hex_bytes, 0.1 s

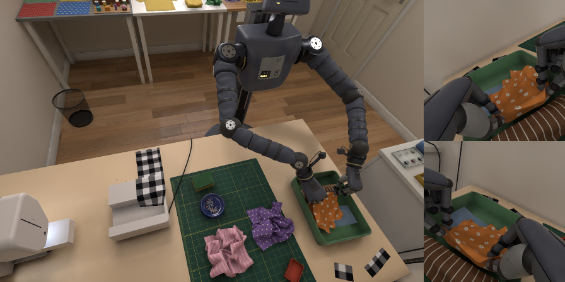R 534 864 336, 37 93 -3, 38 -18 -91, 0, tips 11 37 125, 17 50 125, 6 45 62, -10 43 56, -22 42 51. L 636 864 364, -31 93 -21, -11 19 98, 0, tips 17 -38 125, 17 -50 125, 6 -45 63, -10 -43 56, -22 -42 51. Base. Camera 1677, 6 81 58, 100 -8 0

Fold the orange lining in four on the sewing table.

80A8437D47D97EB7EDFFF80080080080080080080080080080080080080080080080C7C57D482280380BFFF800800800800800800800800800800800800800800800800800800
